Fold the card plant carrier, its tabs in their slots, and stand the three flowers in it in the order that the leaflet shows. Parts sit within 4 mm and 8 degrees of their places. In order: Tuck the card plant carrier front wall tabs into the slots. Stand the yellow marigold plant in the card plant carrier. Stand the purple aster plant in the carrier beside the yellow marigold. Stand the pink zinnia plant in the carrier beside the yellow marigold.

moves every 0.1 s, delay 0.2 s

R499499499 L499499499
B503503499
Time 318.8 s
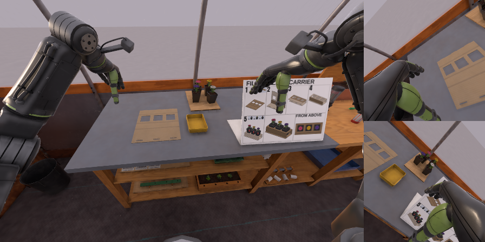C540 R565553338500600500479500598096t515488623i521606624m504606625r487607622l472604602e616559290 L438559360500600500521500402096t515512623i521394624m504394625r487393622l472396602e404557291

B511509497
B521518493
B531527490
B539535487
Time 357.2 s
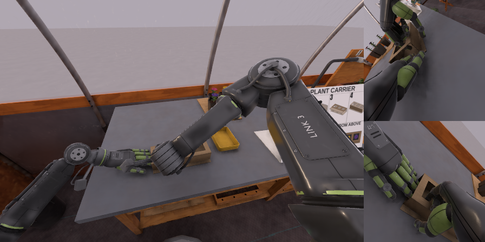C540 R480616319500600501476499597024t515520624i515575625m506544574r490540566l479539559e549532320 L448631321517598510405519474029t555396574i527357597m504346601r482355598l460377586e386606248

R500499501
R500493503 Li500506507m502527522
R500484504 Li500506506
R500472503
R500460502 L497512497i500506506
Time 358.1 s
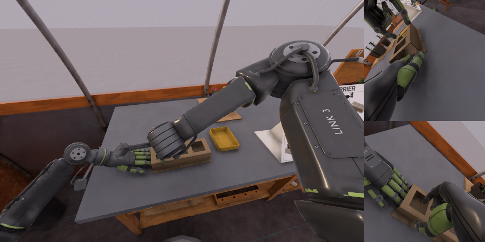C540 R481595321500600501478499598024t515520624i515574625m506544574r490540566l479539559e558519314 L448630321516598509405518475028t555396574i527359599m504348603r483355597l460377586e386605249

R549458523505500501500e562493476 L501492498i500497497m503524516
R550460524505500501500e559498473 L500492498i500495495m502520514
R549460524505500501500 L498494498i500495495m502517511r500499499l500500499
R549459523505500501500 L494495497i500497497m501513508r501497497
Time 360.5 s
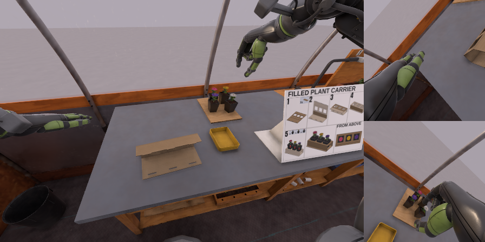C540 R548534355495597523480476595024t515520624i515574625m506544574r490540566l479539559e613527284 L411575313501600501501501400029t555396574i527357597m504347602r483355598l461379588e369571244

L496495499500491500500
L499498499500497500500
L500500499
hold
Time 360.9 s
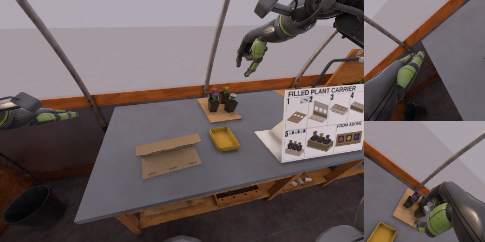C540 R548534355495597523480476595024t515520624i515574625m506544574r490540566l479539559e613527284 L408572313500600501522501402029t555396574i527357597m504347602r483355598l461379588e369567245

L500499499
hold
R500498498 L500499498
hold
R500498498
hold
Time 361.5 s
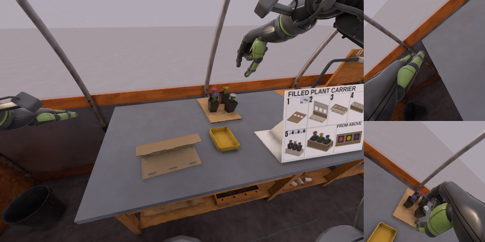C540 R548534355495597523480476595024t515520624i515574625m506544574r490540566l479539559e613527284 L408572313500600500521500402029t555396574i527357597m504347602r483355598l461379588e368567245

hold
R498500499i500499500 L500501499500501500500
R488507497499500500500t500503500i500496500 L502507498500507500500
R474515495498499500500t501511499i501489498m500500498r500501498l500501498 L504514497501515500500
R459523493497499499500t500504500i500495499m500499500r500501500l501500500 L506521496502522499500
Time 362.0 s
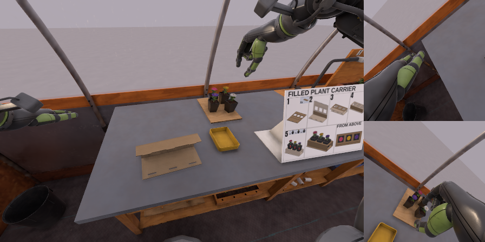C540 R546535355495597523480477595023t515520624i515573625m506544574r490540566l479539559e612526284 L409573312500600500517500401029t555396574i527357597m504347602r483355598l461379588e368568243

R448529491496499499500t500498500i500503500m500500501l500500501e476484519 L507527495503527499500
R443532490496498499500t499494501i499506501r500500501e470482521 L508530494503530499500
R443533489496498499500 L509531494503531499500
R443533489495498499500 L509531494503531499500
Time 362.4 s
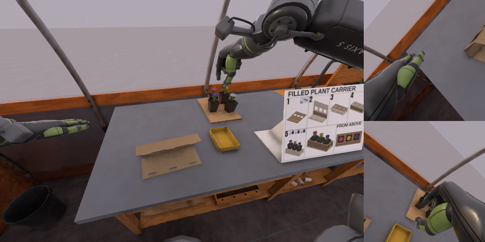C540 R526547352496598517477482596020t515522624i515571625m506544574r490541566l479539560e603520292 L412584311501600503479503402029t555396574i527357597m504347602r483355598l461379588e366570231

R443533490495499499500 L509531494503531499500
R443533491495499499500e451490526 L510530495503531499500
R443533490496498499500e448493524 L510530495503531499500
R444532490496498500500e446499522 L510530495503531499500
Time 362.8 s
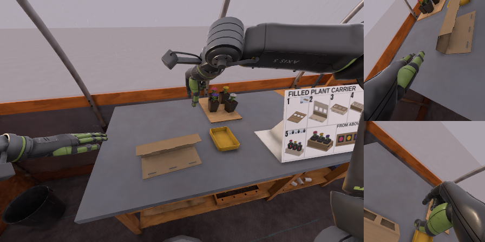C540 R501561347498600510475490596022t515521625i515572625m506544574r490541566l478539560e584516304 L416598309504600506438507422029t555396574i527357597m504347602r483355598l461379588e366572224

R444533490496498500500e445504520 L510531495502530500500
R446532490496498500500 L515535497502528500500
R450530489496499499500 L519537499502524500500
R460524491497499500500 L521532502502515500500
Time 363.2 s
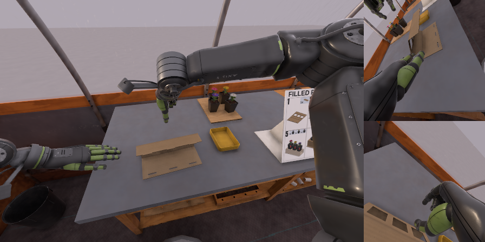C540 R477576343500600503472497596022t515521625i515572625m506544574r490541566l478539560e561517312 L421612307508599506411510456029t555396574i527357597m504347602r483355598l461379588e369580228

R472516494498499500500 L520523503
R487507496 L513512502
hold
hold
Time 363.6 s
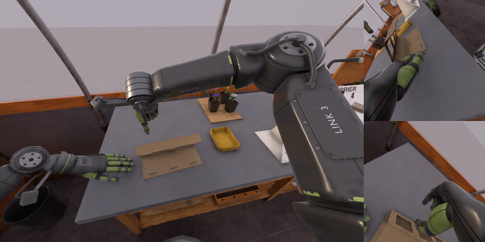C540 R464584340501600500471501596022t515521625i515572625m506544574r490541566l478539560e547520315 L428623308509599507406511468029t555396574i527357597m504347602r483355598l461379588e372588232

hold
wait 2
R502499500 L501499500
hold
L501498500
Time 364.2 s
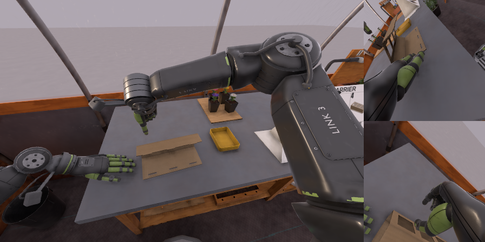C540 R464584340500600500471500596022t515521625i515572625m506544574r490541566l478539560e547520315 L428623308509599507406511468029t555396574i527357597m504347602r483355598l461379588e372588232

L501498500
hold
hold
L510500503500501500500
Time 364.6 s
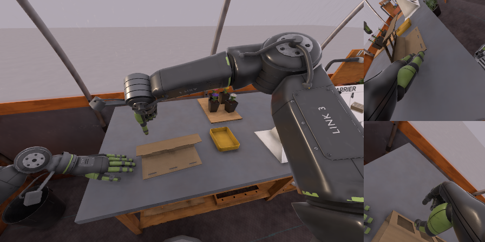C540 R464584340500600500471500596022t515521625i515572625m506544574r490541566l478539560e547520315 L428623309509599507406511468029t555396574i527357597m504347602r483355598l461379588e372588233

L519502507
L523504509500501500500
L521507509500501500500
L513513505
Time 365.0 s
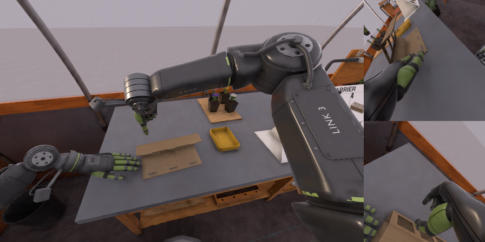C540 R464584340500600500471500596022t515521625i515572625m506544574r490541566l478539560e547520315 L434624311509599507405511469029t555396574i527357597m504347602r483355598l461379588e375592237

L505519501
L501520498
L500519498m500502502r500503503
L500516498i500502502m500502503r500504504
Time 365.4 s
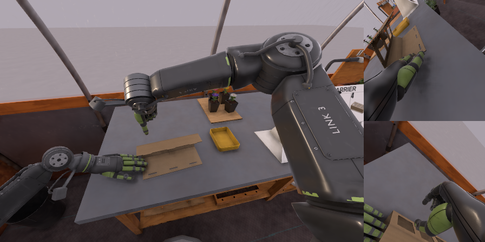C540 R464584340500600500471500596022t515521625i515572625m506544574r490541566l478539560e547520315 L438630313511599508406513470032t555396574i527354594m504343597r483354596l461379588e377595239

L500513498m500506508r500503503
Lm500507510
L500509498i500507508m500509511r500504505
R502500498 Li500507509m501510512
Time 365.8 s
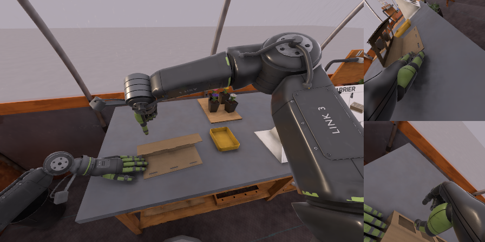C540 R464584340500600500471500596022t515521625i515572625m506544574r490541566l478539560e547521315 L438632313515598510406517470035t555396574i527352591m504340594r482351593l461379588e377596237

R505505488 Li500508510m501511513r499505506
R509512477500501500500 Lm501508510r499506506
R511517472498501500500 Lm500509511r499507507
R511520473496501499500 Li500508509m501510512
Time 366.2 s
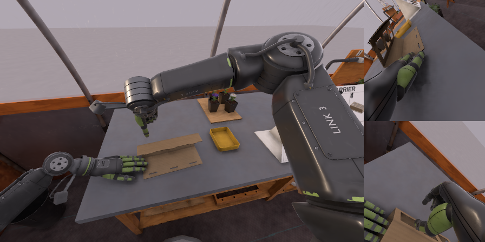C540 R466587335500600500472500596022t515521625i515572625m506544574r490541566l478539560e548520315 L438632314515598510406518470033t555396574i527353593m504342596r482353594l461379588e377596237

R508521482494501498500 Li501509510m501511513r500507508
R504521490491500497500 Li501509510m501512513r500508508
R502520494490500497500e497511505 Li501509510m501513514r500506506
R502520495490500498500e497510504 Li500510511m501513514r500506507
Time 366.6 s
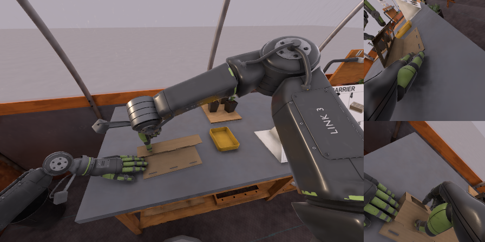C540 R469595327503600492473509596023t515520625i515572625m506544574r490541566l478539560e548523317 L438632314515598510406518470032t555396574i527354594m504343597r482354596l461379588e377596237

R502521495491500498500 Lm501513514
R502522496491500497500 Li500510511m501514515r500506507
R502523496492500498500 Li500510511m501515515r500505506
R502522496494500498500 Li500510511m501515516
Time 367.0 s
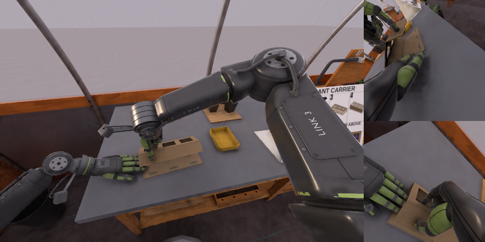C540 R469604324507597478474523594023t515520625i515572625m506544574r490541566l478539560e546528319 L438631314516598510406518470031t555396574i527355596m504344599r482355597l461379588e377596237

R503515492496500499500t501501499 Li500509510m501516516
R505507487t501502499 Li501508508
R506502485502500501500t501501500 Li500509509m501516516
R505499486506500501500 Li500510509m501517516r500504504
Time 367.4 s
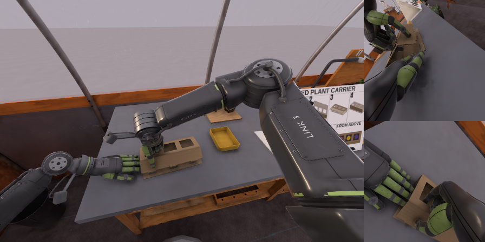C540 R470611320508595471474530592022t515521624i515572625m506544574r490541566l478539560e546532320 L438631314516598511406519470030t555396574i527356597m504345600r482356598l461379588e377596237

R504499488507500502500
R503499491507500502500t500499500 Li500510509
R503499493508500502500 Lr500503503
R502499494508500502500m500499500 Li500510510m501517516
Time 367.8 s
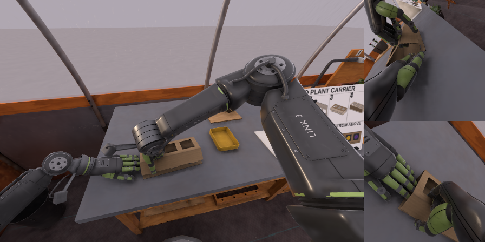C540 R472611315506598481473520594022t516521624i515573625m506544574r490541566l478539560e545530319 L438631314516598511406519470030t555396574i527357597m504345601r482356599l461379588e377596237

R502499494508500503500 Li500509509
R502499494508500503500 Lm500518516r500502502
R502499494508500502500 Li500510510
R502499495507500502500
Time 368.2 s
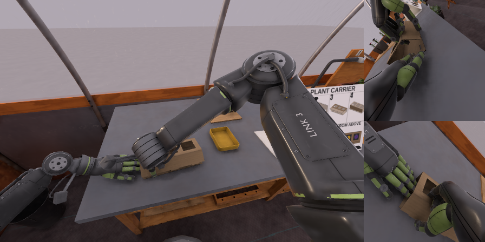C540 R472611312502600493473507596023t515520624i515573625m506543574r490541566l478539560e543528318 L438631314516598511406519470030t555396574i527357597m505345601r482356599l461379588e377596237

hold
Rm500501500 Lm500519517r500502502l499498497
R501499500501500500500i500498500 Li500509510r500501502
hold
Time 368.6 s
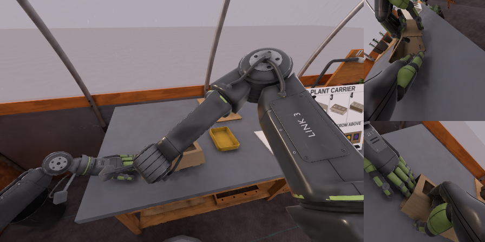C540 R473611311500600499473501596023t515520624i515574625m506543574r490541566l478539560e541527318 L438631314516598511406519470030t555396574i527357597m504346601r482356598l461379588e377596237

Rt500501500 Lr500501501
Rt500509499i501490499m500500499r500500499l501500499 Li500508508r500503503
Rt502523494i503477494m500500497r500500497l501500497 Li499509509m501520518
Rt503536487i505464486 Lr500501501
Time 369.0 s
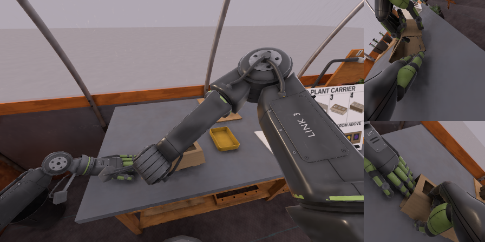C540 R473611311500600500473500596022t515522624i515573625m506544574r490541566l478539560e541527318 L438631314516598511406519470030t555396574i527356597m504346601r482356598l460379588e377596237

Rt504535484i506465483m500500497r500500497l501500497 Li499509508r500501500
Rt503527487i504474487m500500497r500500497l501500497
Rt503523489i503477489m500500497 Lm500521518
Rt503524488m500500497r500500497l500500498 Lm500521519r500502502
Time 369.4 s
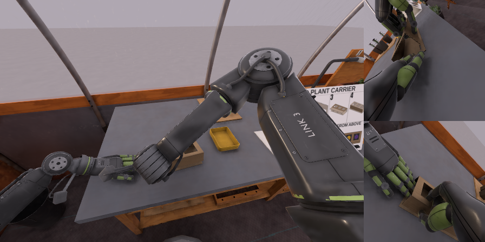C540 R473611311500600500473500596000t517542619i518553620m506544569r490540562l479539556e541527318 L438631314517598510406519470030t555396574i527357597m505346601r482356598l460379588e377596237

Rt504525487i505476488m500500497r500500497l500500498 Li499510510
Rt504528486i505474486m500500497l500500498
Rt504528485m500500497r500501497l500501498 Lm500522519
Lr500502502
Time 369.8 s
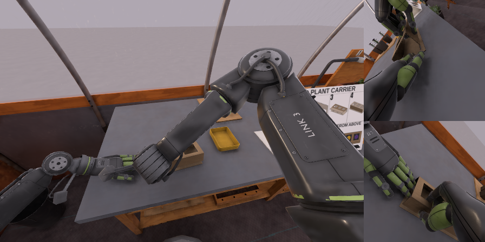C540 R473611311500600500473501596000t516542620i517553621m506544566r490540559l479539553e541527318 L438631314517598511406519470030t555396574i527357597m504346601r482356598l460379588e377596237

Ri506473484m500501498l500501499 Lm500522519
Lr500502502
R500500500r499501499l500501499 Lm501522519r500501502
R500505501500500500500
R500511503 Li500509509m501523520
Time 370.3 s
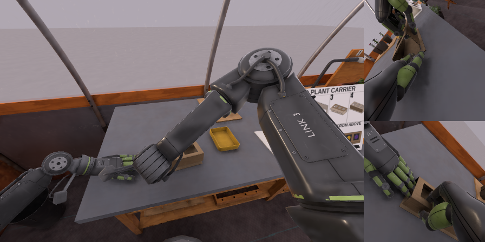C540 R473611311500600499473501596000t516542621i517553622m506545563r490541557l478541552e541527318 L438631314517598511406519471029t555396574i527357597m504346601r482357598l460379588e377596237

R500514504 Lr500499500
R499514504500499500500
R500510503t505528484i505474485r500501499l500501500 Li499508509r500499499
R501507502499500500500 Lr500499499
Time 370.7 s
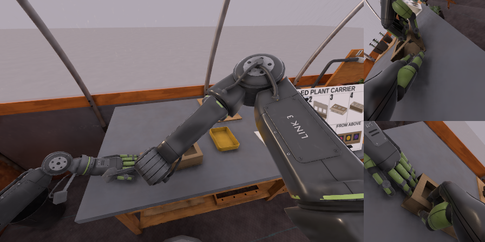C540 R472616313500600499473501596000t515542621i517552621m506545563r490542556l478541551e539531319 L438631314516598511406519470029t555396574i527357597m504346601r482355598l460379587e377596237

R500505503i506473484 Li500508508r500499498
R500503503 Li500509509r500500499
R500503504 Lm501524520r500499498
R499502505 Li500507507r500499499
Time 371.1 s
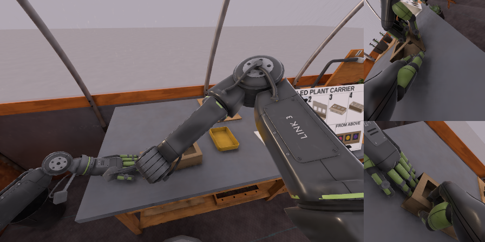C540 R472615313500600498473502596000t516541621i517552621m506545563r490543556l478542551e540531320 L438631314516598511406519470029t555396574i526357598m504346601r482356599l460379587e376596238

R499502505t504530483
R499502505 Li501507507m502524519r500499498
Lr500497496
R500502504 Li501507507
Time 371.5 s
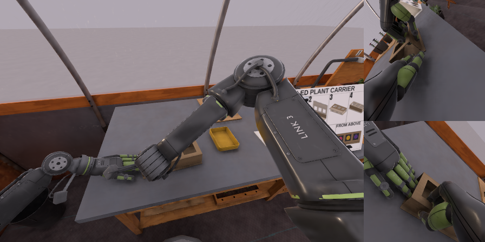C540 R472615314500600498473502596000t516541621i517552621m506545563r490543556l478542551e540531320 L438631314516598511406519470029t555396574i526357598m504346602r482355598l460379587e376596238

R500502502 Lr500499499
R501502500 Li500507506m501524520r500498497
hold
hold
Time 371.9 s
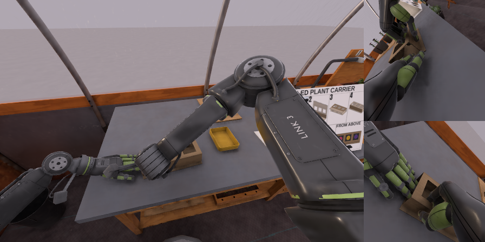C540 R472615314500600498473502596000t516541621i517552621m506545563r490543556l478542551e540531319 L438631314516598511406519470029t555396574i527357597m504346601r482355597l460379587e376596237

Li500508507r500498497
Li500508508m501525521r500498498
hold
Lr500498497
Lr500499499
